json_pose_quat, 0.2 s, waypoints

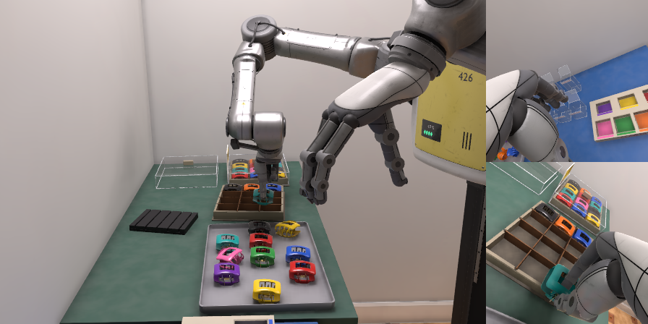R 412 -356 93, 3 3 -100, -41 -91 -4, 0, tips 17 40 134, 17 63 135, 7 48 68, -11 47 60. L 567 318 365, 0 0 -100, -100 0 0, 104, tips 9 10 133, 25 -112 135, 7 -113 135, -11 -113 131. Base. Camera 887 803 566, -32 -90 -29, -94 34 -2
{"right": {"position": [0.412, -0.356, 0.093], "rotation": [0.018, -0.977, 0.210, -0.012], "gripper": 0.000, "thumb": [0.017, 0.040, 0.134], "index": [0.017, 0.063, 0.135], "middle": [0.007, 0.048, 0.068], "ring": [-0.011, 0.047, 0.060]}, "left": {"position": [0.567, 0.318, 0.365], "rotation": [0.001, 0.707, -0.707, 0.000], "gripper": 0.104, "thumb": [0.009, 0.010, 0.133], "index": [0.025, -0.112, 0.135], "middle": [0.007, -0.113, 0.135], "ring": [-0.011, -0.113, 0.131]}, "base": [0.000, 0.000, 0.000]}

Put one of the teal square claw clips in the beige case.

{"right": {"position": [0.376, -0.412, 0.090], "rotation": [0.014, -0.978, 0.206, -0.011], "thumb": [0.018, 0.050, 0.131], "index": [0.019, 0.053, 0.132], "middle": [0.007, 0.049, 0.068]}}
